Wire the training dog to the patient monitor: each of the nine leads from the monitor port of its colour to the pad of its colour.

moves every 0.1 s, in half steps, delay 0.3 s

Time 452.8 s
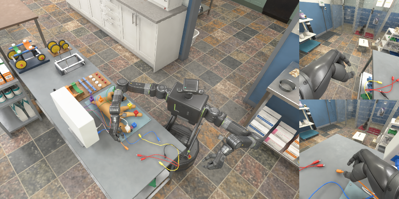C550 R462841437546585474451500413012t515528625i515565626m506544574r490540566l478539560e456813549 L595800377434574512518500598010t515471625i515436626m506456574r490460566l478461560e692808423

R506506500
hold
R500498502
hold
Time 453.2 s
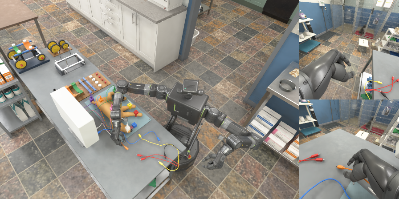C550 R464851435546586477454500411012t515528625i515565626m506544574r490540566l478539560e456815547 L595800377434574512518500598010t515471625i515436626m506456574r490460566l478461560e692809422

hold
R510498495507504510500
R517496491513510521500
R521496485518514527500
R521498485518516529500
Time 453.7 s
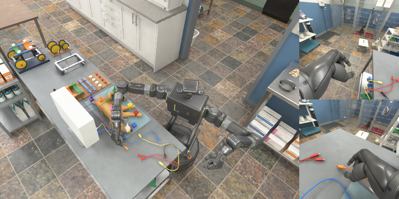C550 R464851435545586477454500411012t515528625i515565626m506544574r490540566l478539560e456815547 L595800377434574512518500598010t515471625i515436626m506456574r490460566l478461560e692809422

R519502485518514529500
R517506487518514527500
R515510489518514527500
R514514493518514527500
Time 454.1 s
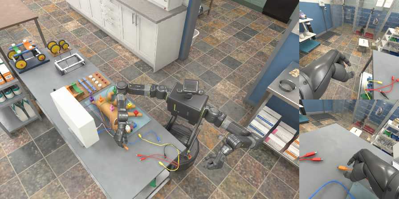C550 R467851433527595484446501416012t515528625i515565626m506544574r490540566l478539560e455812541 L595800377434574512518500598010t515471625i515436626m506456574r490460566l478461560e692809422

R510518495513510519500
R506520498507506512500
R502520500
R500516502
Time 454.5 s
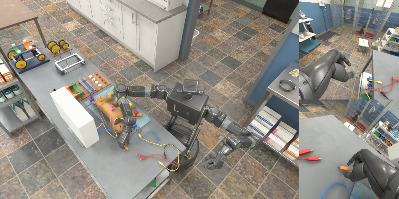C550 R469854431508600494438501422012t515528625i515565626m506544574r490540566l478539560e456809530 L595800377434574512518500598010t515471625i515436626m506456574r490460566l478461560e692809422

hold
hold
hold
R502500502
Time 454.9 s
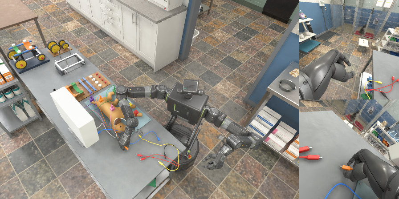C550 R470858430505600496436500423012t515528625i515565626m506544574r490540566l478539560e456810527 L595800377434574512518500598010t515471625i515436626m506456574r490460566l478461560e692809422

R504500502
hold
hold
hold
Rt500507500i500495500
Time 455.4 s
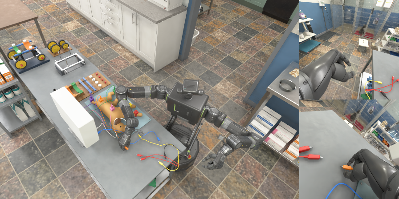C550 R470859430505600496436500423012t515528625i515565626m506544574r490540566l478539560e456810526 L595800377434574512518500598010t515471625i515436626m506456574r490460566l478461560e692809422

hold
Rt500506500i501494500
Rt500506500i501494500
R502498502t500502499i500498499
R502494502t500511496i501490496m500500499r500500499l501500499
R500480502t502520492i503481492m500500497r500500497l501500497
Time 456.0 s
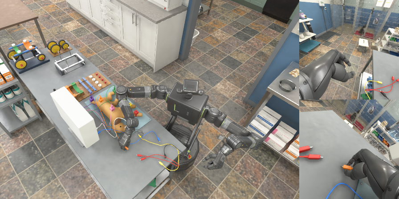C550 R470858430505600496436500423003t515534625i516561626m506544574r490540566l478539560e456810526 L595800377434574512518500598010t515471625i515436626m506456574r490460566l478461560e692809422

R500458502t503526489i505476489
R500432502498508496500m500500497r500500497l501500497
R500414502495518492500t503524490i505476489m500500497r500500497l501500497
R498400504493528486500m500500497r500500497e506460496
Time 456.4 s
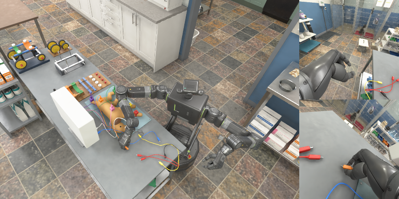C550 R470857430505600496436500423000t515536624i516559625m506544573r490540565l479539558e456810526 L595800377434574512518500598010t515471625i515436626m506456574r490460566l478461560e692809422

R498398504491532485500m500500497r500500497l500500498e507458492
R496392504491534485500e509456487
R498396504493536484500m500500497r500501497l500501498
R494392506491536483500
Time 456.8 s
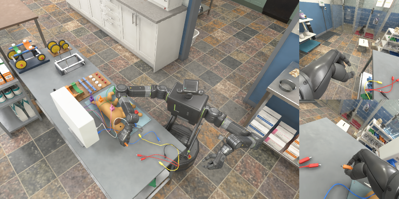C550 R470842430509599493428501430000t515537624i516559625m507544569r490540561l480539555e456804526 L595800377434574512518500598010t515471625i515436626m506456574r490460566l478461560e692808423

R491394513491536483500m500500497
R480398525491536483500m500500497r499501499l500501499
R468406536491536485500
R451426553491536485500
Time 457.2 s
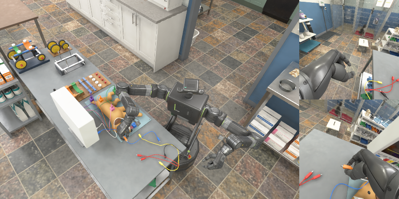C550 R470821431517597483414507449000t515537624i516559625m507544566r491541558l479540552e458796523 L595800377434574512518500598010t515471625i515436626m506456574r490460566l478461560e692808423

R438446564491536485500m500501499r500501499l500501499
R427472575493536482500
R425492577491534485500
R423508579491536485500e495520572
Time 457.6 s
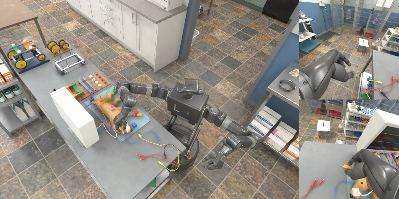C550 R464802436523593472405515472000t515537624i516559625m507544563r490542557l479541552e459790526 L595800377434574512518500598010t515471625i515436626m506456574r490460566l478461560e692808423

R425514579491536485500e497524570
R425516579493536482500
R427516579493536482500
R427518577491536485500
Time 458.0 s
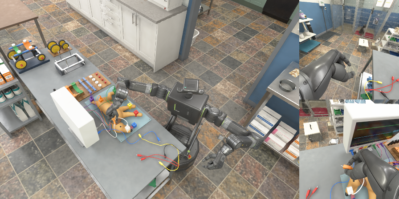C550 R450800451525588460403525494000t515537624i516559625m507545563r490542556l478542551e458793538 L595800377434574512518500598010t515471625i515436626m506456574r490460566l478461560e692808423

R427516577491536485500
R427516577491536485500
R429516577493534484500
R429518577493536484500
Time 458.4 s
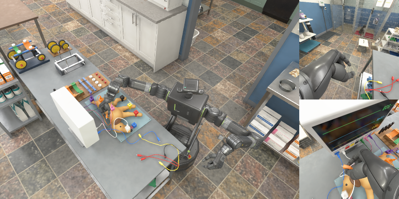C550 R434803466524583449408537516000t515537624i516559625m507545563r490542556l478542551e458799550 L595800377434574512518500598010t515471625i515436626m506456574r490460566l478461560e692808423

R429520577491536485500
R427524573491536485500
R422528567491536485500
R421538553491536485500
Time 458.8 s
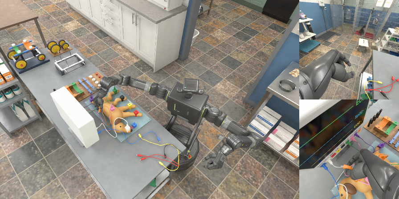C550 R419807481519577439420548535000t515537624i516559625m507545563r490542556l478542551e459803559 L595800377434574512518500598010t515471625i515436626m506456574r490460566l478461560e692808423

R428544539493534484500
R455532521495522490500
R484512507
R500498502
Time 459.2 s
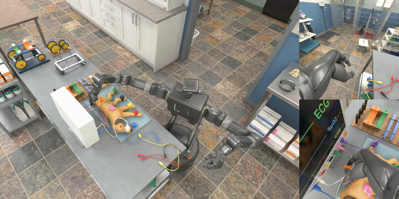C550 R403813493511571430436559550000t515537624i516559625m507545563r490542556l478542551e460806563 L595800377434574512518500598010t515471625i515436626m506456574r490460566l478461560e692808423

hold
hold
hold
hold
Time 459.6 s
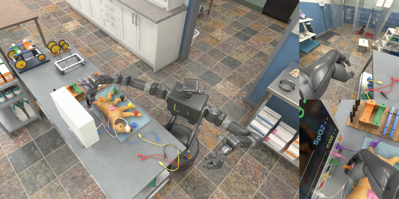C550 R397817496508569428444563554000t515537624i516559625m507545563r490542556l478542551e460807562 L595800377434574512518500598010t515471625i515436626m506456574r490460566l478461560e692808423

R504496498
hold
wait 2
B500499500
B497491500
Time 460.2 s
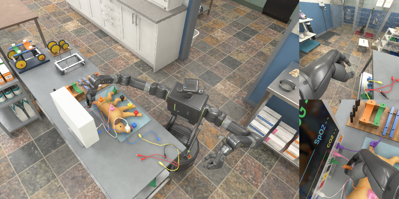C550 R397817495507569428444563554000t515537624i516559625m507545563r490542556l478542551e460807562 L595800377434574512518500598010t515471625i515436626m506456574r490460566l478461560e692808423

B492476501
B488461502
B486454502
B486456501
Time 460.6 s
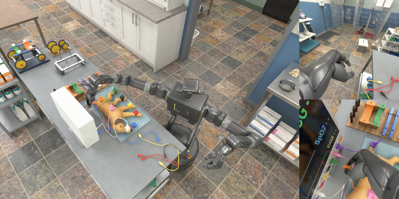C550 R396816496507569428444562555000t515537624i516559625m507545563r490542556l478542551e459807563 L594800378434574513518500598010t515471625i515436626m506456574r490460566l478461560e691808424

B489465501
B494480501
hold
hold
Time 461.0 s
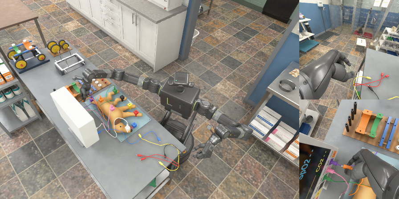C550 R383818511508569428444563554000t515537624i516559625m507545563r490542556l478542551e446807576 L581799393434575512518501598010t515471625i515436626m506456574r490460566l478461560e679808438

hold
hold
hold
hold
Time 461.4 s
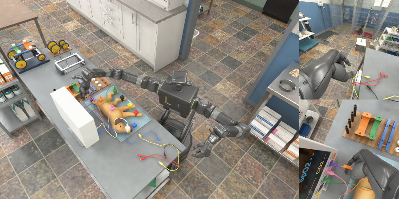C550 R382816512508569428443562554000t515537624i516559625m507545563r490542556l478542551e443806580 L580800395434574512517500598010t515471625i515436626m506456574r490460566l478461560e677808442

hold
hold
hold
hold
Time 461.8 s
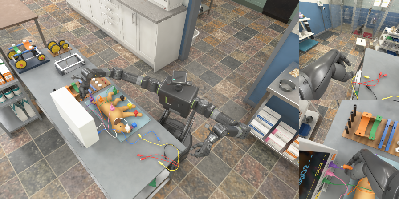C550 R380817513508569428444563554000t515537624i516559625m507545563r490542556l478542551e443807580 L579800396434574512518500598010t515471625i515436626m506456574r490460566l478461560e676808442

R498502500500502500500
R478526495498512494500
R459550491495522490500
R459554487495520490500
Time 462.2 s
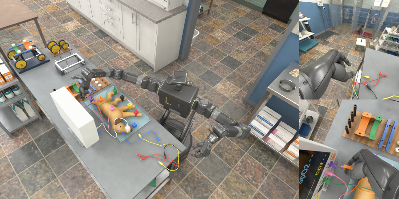C550 R381817513508569428444563554000t515537624i516559625m507545563r490542556l478542551e443807580 L579800396434574512518500598010t515471625i515436626m506456574r490460566l478461560e676808442

R471540486
R485524489
R494512494
R498502498
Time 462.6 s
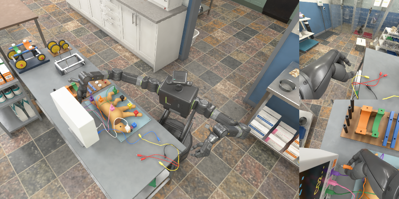C550 R373826510503567426454567558000t515537624i516559625m507545563r490542556l478542551e442807576 L579800395434574512518500598010t515471625i515436626m506456574r490460566l478461560e676808442

hold
hold
hold
R500498494500502500500
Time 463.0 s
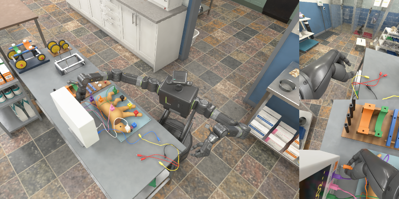C550 R371829509503567426454567558000t515537624i516559625m507545563r490542556l478542551e441808574 L579800396434574512518500598010t515471625i515436626m506456574r490460566l478461560e676808442

R497500488500504500500
R497502484502504500500
R497502486502504500500
R495500488
R493498492500502500500
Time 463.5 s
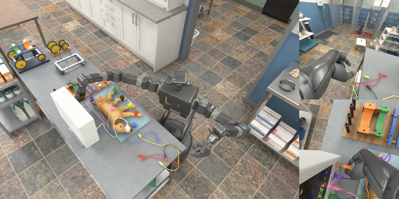C550 R371829507502567426455567559000t515537624i516559625m507545563r490542556l478542551e441807573 L579800396434574512518500598010t515471625i515436626m506456574r490460566l478461560e676808442

R493496492
R493496492
R493496492
R495496492
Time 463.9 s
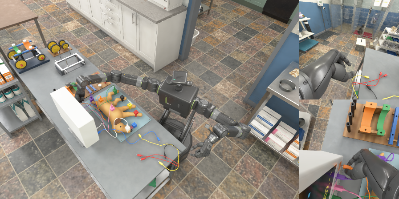C550 R369830505501568426456567560000t515537624i516559625m507545563r490542556l478542551e440807570 L579800396434574512518500598010t515471625i515436626m506456574r490460566l478461560e676808442

R497496492
hold
hold
R497496492t505524489i505474488r500501500
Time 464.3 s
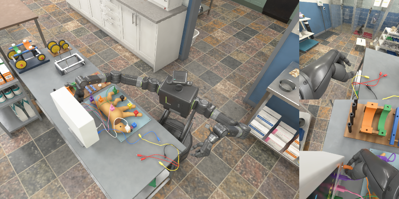C550 R368830504501568426456567561000t514537624i516559625m507545563r490542556l478542551e440806567 L579800396434574512518500598010t515471625i515436626m506456574r490460566l478461560e676808442

R495496490t505525489
R495494486t506525489
R495494484i505473487
R495494482
R497494484
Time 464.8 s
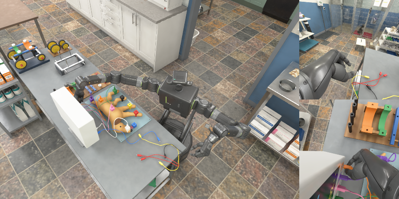C550 R368830503501568427457566561000t514537624i516559625m507545563r490543556l478542551e440806566 L579800396434574512518500598010t515471625i515436626m506456574r490460566l478461560e676808442

R499492484
R499492484
R499494482
R497496484
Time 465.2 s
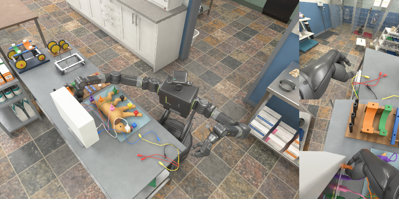C550 R367830502501568427457566561000t514538623i516560625m507545563r490543556l478542551e439806564 L579800396434574512518500598010t515471625i515436626m506456574r490460566l478461560e676808442

hold
R495496488
R495494488t508522490
R497492488
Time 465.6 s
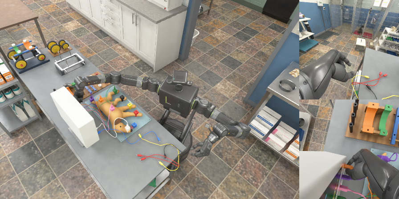C550 R367829502501568427457566561000t513539623i516560625m507545563r490543556l478542551e439805563 L579799396434574512518500598010t515471625i515436626m506456574r490460566l478461560e676808442

hold
R499496486
hold
Rt509522491
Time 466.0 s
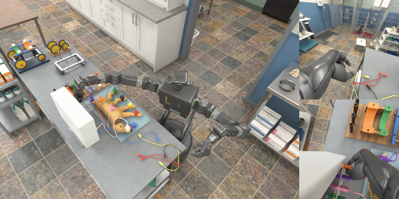C550 R367829502501568427457566561000t513539623i516560625m507545563r490543556l478542551e439805563 L579800396434574512518500598010t515471625i515436626m506456574r490460566l478461560e676808442

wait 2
R500496494
R502496500
R504498502t510523490
R504496500i505471486
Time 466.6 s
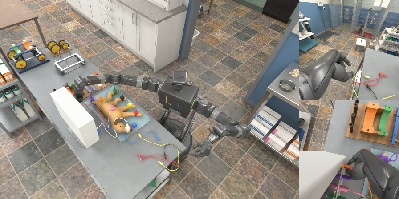C550 R367829502501568427457566561000t513539623i516560625m507545563r490543556l478542551e439805563 L579799396434574512518500598010t515471625i515436626m506456574r490460566l478461560e676808442

R504496500
hold
hold
Rt506518493i504478491
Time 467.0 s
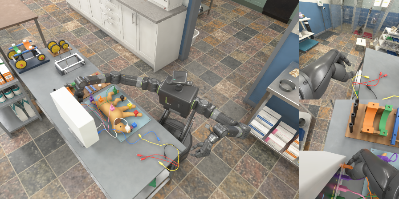C550 R367830502501568426456566561000t515538624i516560625m507545562r490543556l478542551e440806565 L579800396434574512518500598010t515471625i515436626m506456574r490460566l478461560e676808442

R504492504500500502500t502506498i501492498
R512468531500498504500t500499500i499500500
R524438559498494504500t499499500i497501499
R541416572496486506500t499498500i499500499
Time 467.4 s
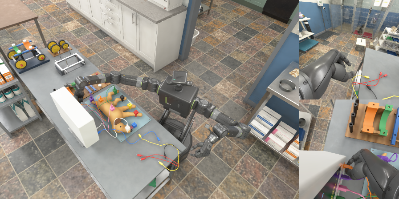C550 R367830502501568426456567560000t516538624i517560626m507545562r490543556l478542551e440806566 L579800396434574512518500598010t515471625i515436626m506456574r490460566l478461560e676808442

R554412561497480510500t499493500i499504499m500500502r500499502l500499501
R570422534497478512500i499503500m500499505r500497503l500498504
R585438509497478512500t500495500m500497506r500497504l500499503
R597458484495476512500t500497501m500500505r500499506l501499505
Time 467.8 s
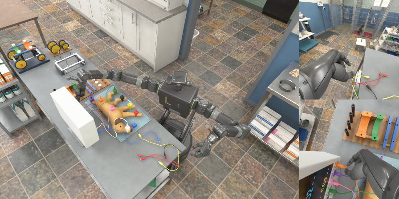C550 R373818513503567426450565557002t516536624i516562625m507545563r490543556l478542551e441805574 L579800396434574512518500598010t515471625i515436626m506456574r490460566l478461560e676808442

R602474467495476512500m499501504r500500505
R605486453495476510500m499501504l500500503
R603494445495476510500m500500502r500500502l500500502
R600500441497476510500m500500502r500500502l500500502
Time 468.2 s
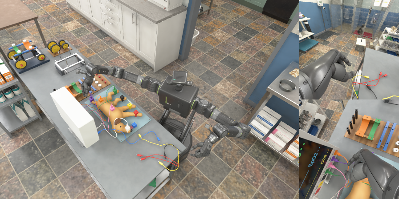C550 R390807514508565425436562546010t515530624i515565625m507544569r490540562l479540556e444807584 L579800396434574512518500598010t515471625i515436626m506456574r490460566l478461560e676808442

R600502439497476510500m500500502
R598502442495476510500
R591504446495478510500m500500502
R560502466496486506500
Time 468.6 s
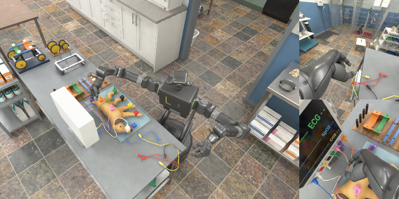C550 R410806503515564425425557534010t515529625i515565625m506544572r490540565l478539559e446809588 L579800396434574512518500598010t515471625i515436626m506456574r490460566l478461560e676808442

R527500486
R504498500500498500500
hold
hold
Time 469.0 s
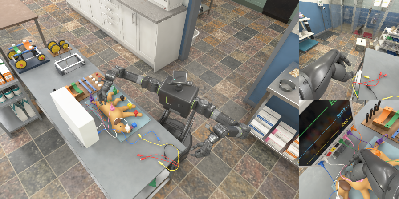C550 R425807494520563425418553523010t515529625i515565625m506544574r490540566l478540559e446809588 L579800395434574512518500598010t515471625i515436626m506456574r490460566l478461560e676808442

B497502496
B489507483
B478515465
B467522449
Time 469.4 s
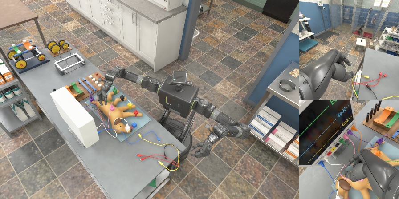C550 R425807494520563425418553522010t515529625i515565625m506544574r490540566l478540559e446809587 L579800396434574512518500598010t515471625i515436626m506456574r490460566l478461560e676808442

B461526440
B459528436
B463526440
B469521451
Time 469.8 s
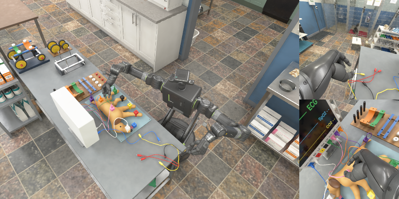C550 R432807517512563423421553532010t515529625i515565625m506544574r490540566l478540559e459809604 L574800402436574519529500596010t515471625i515436626m506456574r490460566l478461560e676808438

B478515465
B490507483
hold
hold
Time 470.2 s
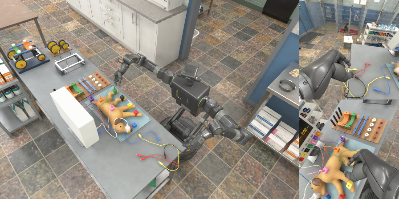C550 R448806549499563422427553544010t515529625i515565625m506544574r490540566l478540559e490809631 L568800412440574530544500590010t515471625i515436626m506456574r490460566l478461560e674808430

hold
hold
hold
hold
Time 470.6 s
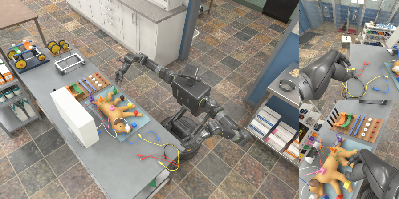C550 R448807551498563423428553545010t515529625i515565625m506544574r490540566l478540559e495809635 L566800412441574531546500589010t515471625i515436626m506456574r490460566l478461560e673808428

R502498500
hold
hold
hold
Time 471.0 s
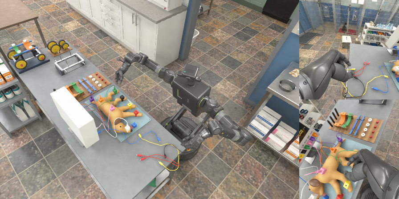C550 R449807552498563423428553545010t515529625i515565625m506544574r490540566l478540559e495809635 L567800413440574531546500589010t515471625i515436626m506456574r490460566l478461560e673808428

R530498468500492506500
R560500436499482510500
R577502417499478512500
R577502417499478512500
R575502417499478512500
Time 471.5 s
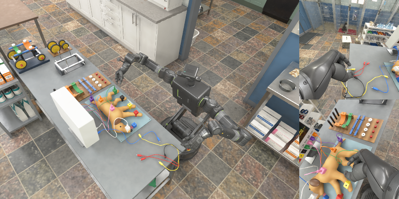C550 R450807550498563423427552544010t515529625i515565625m506544574r490540566l478540559e495809635 L567800413440574531546500589010t515471625i515436626m506456574r490460566l478461560e673808428

R577500417499476512500
R575500419499476512500e469480450
R575500419499476512500e470478444
R575500419499478512500e468478436
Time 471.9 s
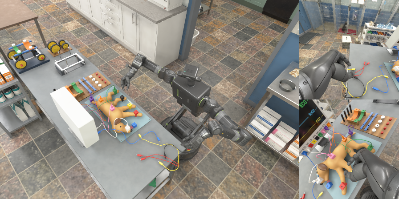C550 R465807533504563422417545532010t515529625i515565625m506544574r490540566l478540559e490807629 L567800412440574531546500589010t515471625i515436626m506456574r490460566l478461560e673808428

R577502417499478514500e467478424
R575502417499478514500e471474420
R575500419499478512500e474476411
R577500419499476512500e478478405
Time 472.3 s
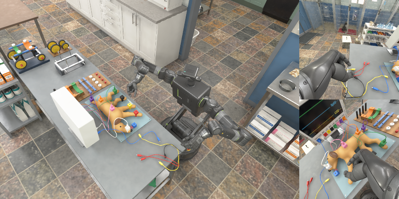C550 R481808516511563423409538518010t515529625i515565625m506544574r490540566l478540559e484803617 L567800412440574531546500589010t515471625i515436626m506456574r490460566l478461560e673808428

R575502419499476512500e484478405
R575500419499478512500
R575500419497478512500
R575504419499478512500
